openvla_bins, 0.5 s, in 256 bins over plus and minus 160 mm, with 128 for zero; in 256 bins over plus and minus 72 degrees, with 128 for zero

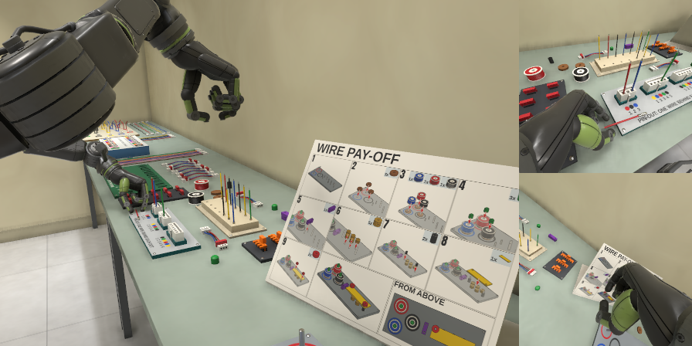R -75 -84 749, 5 97 24, 89 -15 42, 7, tips 17 31 107, 18 62 108, 7 44 74, -10 40 66, -21 39 60. L -368 106 1321, 20 92 -35, -95 8 -31, 7, tips 15 -31 124, 15 -64 126, 7 -44 74, -10 -40 66, -21 -39 60. Base. Camera 424, -5 -97 -24

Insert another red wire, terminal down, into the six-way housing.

128 128 128 128 128 128 20 128 128 128 128 128 128 128 128 128 128 128 128 128 128 128 128 129 128 128 128 128 1 128 122 128 129 135 128 128 128 128 128 128 128 128 128 128 128 128 128
